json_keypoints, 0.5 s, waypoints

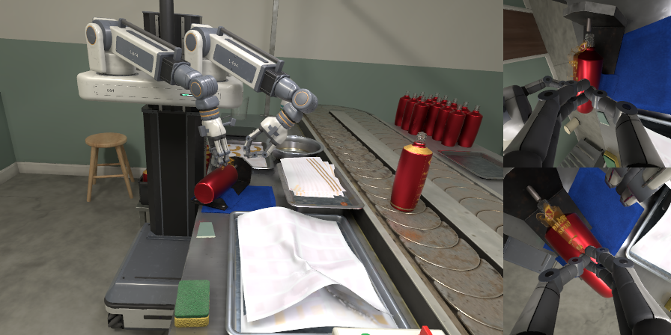R 331 238 128, 5 24 -97, 82 54 17, 0, tips 0 -4 146, 12 5 149, -12 3 146. L 316 331 158, -9 -64 -76, 30 71 -64, 0, tips 0 5 145, 12 -4 146, -12 -4 146. Camera 1325 284 529, -92 5 -38, 3 100 7
{"right": {"points": [325.3, 209.0, 244.4, 322.5, 232.3, 126.3, 339.0, 243.1, 129.7], "thumb": [0.0, -3.5, 145.7], "index": [11.5, 4.7, 148.7], "middle": [-11.5, 2.9, 146.5]}, "left": {"points": [327.1, 408.4, 249.4, 319.0, 338.2, 151.9, 313.1, 324.0, 164.7], "thumb": [0.0, 4.6, 145.0], "index": [11.5, -3.8, 146.2], "middle": [-11.5, -4.1, 146.1]}}

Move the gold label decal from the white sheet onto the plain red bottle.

{"right": {"points": [337.5, 206.9, 242.8, 338.0, 225.3, 123.8, 354.4, 236.2, 127.3], "thumb": [0.0, 4.7, 141.9], "index": [11.5, -5.1, 144.4], "middle": [-11.5, -1.9, 144.4]}, "left": {"points": [327.2, 408.3, 249.3, 319.1, 338.2, 151.8, 313.2, 323.9, 164.6], "thumb": [0.0, 3.3, 144.2], "index": [11.5, -1.5, 145.5], "middle": [-11.5, -2.5, 145.4]}}
